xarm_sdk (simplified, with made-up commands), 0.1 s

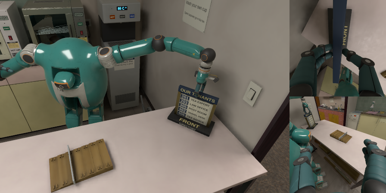R 276 -283 323, 41 86 -31, 91 -42 3, 126, tips 0 -75 146, 12 74 147, -12 74 147. L 203 776 228, -2 1 -100, 86 -50 -3, 22, tips 0 19 145, 12 -19 146, -12 -19 146. Base. Camera 1062 475 842, -80 0 -61, -3 100 4
right.set_servo_cartesian([276.0, -282.8, 323.0, 174.5, -72.0, 70.3])
right.set_gripper_position(850)
right.move_thumb(0.0, -74.9, 145.6)
right.move_index(11.5, 73.6, 146.7)
right.move_middle(-11.5, 73.6, 146.7)
left.set_servo_cartesian([203.0, 776.1, 228.1, -178.5, 0.2, 59.8])
left.set_gripper_position(147)
left.move_thumb(0.0, 19.5, 144.6)
left.move_index(11.5, -19.5, 146.2)
left.move_middle(-11.5, -19.4, 145.8)
base.move(0.0, 0.0, 0.0)

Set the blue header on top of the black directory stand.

right.set_servo_cartesian([275.7, -282.8, 322.8, 174.4, -72.0, 70.4])
left.set_servo_cartesian([202.9, 776.1, 229.6, -178.4, 0.1, 59.8])
left.set_gripper_position(166)
left.move_thumb(0.0, 20.6, 144.5)
left.move_index(11.5, -19.8, 146.1)
left.move_middle(-11.5, -19.7, 145.8)
